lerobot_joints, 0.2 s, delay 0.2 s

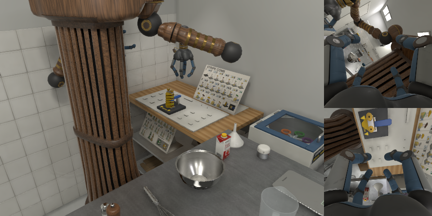R joints 72 72 -98 142 73 -99 142, 433 -263 1176, 0 0 -100, 30 -95 0, 59, tips 0 -40 179, 39 0 178, 0 39 179, -40 0 179. L joints -48 -36 51 141 136 -82 130, 258 92 1385, -25 -92 30, 38 19 90, 138, tips 0 79 179, 78 0 179, 0 -79 179, -78 0 179. Torso joints 571. Base. Camera -1030 -999 1714, 76 48 -44, 52 -85 -2
{"right_j1.pos": 72.2, "right_j2.pos": 72.1, "right_j3.pos": -98.0, "right_j4.pos": 141.6, "right_j5.pos": 72.6, "right_j6.pos": -99.0, "right_j7.pos": 141.9, "right_grip.pos": 30, "right_thumb_x.pos": 0.0, "right_thumb_y.pos": -39.7, "right_thumb_z.pos": 178.8, "right_index_x.pos": 39.2, "right_index_y.pos": -0.5, "right_index_z.pos": 178.4, "right_middle_x.pos": 0.3, "right_middle_y.pos": 39.1, "right_middle_z.pos": 178.7, "right_ring_x.pos": -39.6, "right_ring_y.pos": 0.4, "right_ring_z.pos": 178.6, "left_j1.pos": -48.4, "left_j2.pos": -36.2, "left_j3.pos": 50.7, "left_j4.pos": 141.0, "left_j5.pos": 135.7, "left_j6.pos": -82.2, "left_j7.pos": 130.3, "left_grip.pos": 71, "left_thumb_x.pos": 0.0, "left_thumb_y.pos": 78.9, "left_thumb_z.pos": 179.0, "left_index_x.pos": 78.2, "left_index_y.pos": 0.0, "left_index_z.pos": 178.7, "left_middle_x.pos": 0.0, "left_middle_y.pos": -78.6, "left_middle_z.pos": 178.9, "left_ring_x.pos": -78.2, "left_ring_y.pos": 0.0, "left_ring_z.pos": 178.7, "t1.pos": 570.9, "forward.pos": 0.0, "left.pos": 0.0, "turn_left.pos": 0.0}

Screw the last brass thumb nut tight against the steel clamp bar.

{"done": true}
